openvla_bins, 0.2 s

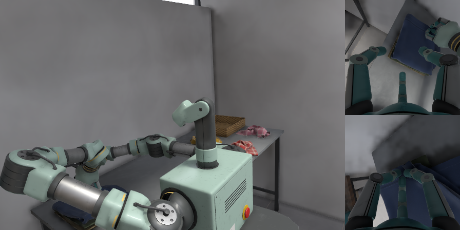R -470 369 1282, -53 74 42, 83 56 6, 8, tips 0 -12 147, 10 6 146, -10 6 146. L -373 302 1027, -41 71 57, -26 -69 68, 80, tips 0 48 147, 42 -24 147, -42 -24 147. Base. Camera 1492, -8 -97 -24

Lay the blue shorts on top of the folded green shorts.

130 130 131 128 127 129 14 128 128 128 128 128 128 128 128 128 128 128 128 128 128 128 143 128 128 128 128 128 128 128 128 128 128 128 128
